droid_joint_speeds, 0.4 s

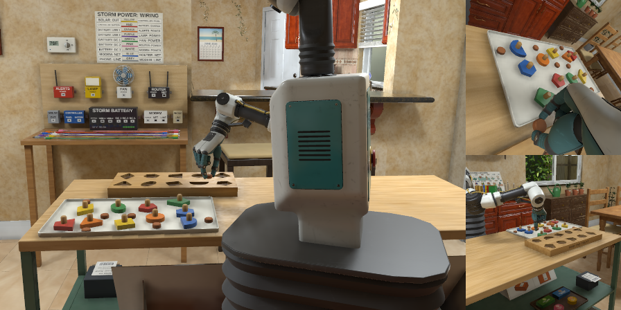R joints 23 69 85 103 -91 -66, 424 -498 88, 0 1 -100, 41 91 1, 9, tips 15 31 125, 15 65 125, 7 45 65, -10 42 58, -21 41 53. Torso joints 283. Base. Camera -95 854 461, 30 -93 -21, -95 -31 2

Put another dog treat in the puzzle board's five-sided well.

[0.37, -0.13, -0.69, -0.29, -0.42, -0.53, 1.00, 0.001, 0.009, -0.002, 0.001, -0.007, -0.002, 0.000, 0.000, -0.003, 0.000, 0.000, 0.000, -0.001, 0.003, -0.002, 0.000, 0.000, 0.000, 0.000]
